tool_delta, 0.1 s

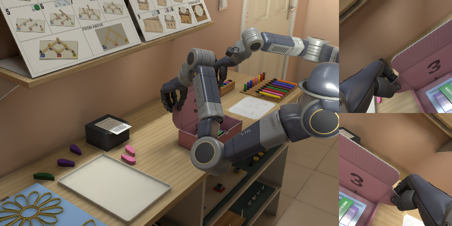R 193 565 1385, -7 99 -8, -77 0 64, 0, tips 16 41 124, 20 53 126, 3 52 125, -12 51 121, -27 50 109. L 37 565 1199, 7 99 8, 76 0 -65, 0, tips 16 -41 124, 21 -53 126, 5 -52 124, -12 -50 122, -27 -49 109. Base. Camera 727, 1 44 90, 100 -2 0

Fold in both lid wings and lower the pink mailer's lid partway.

R500500500500500500500t505536479i499476488m502490495r501496498l500501500 L500500500500500500500t505460476i497526487m499508495r500505497l500499500 B500500500
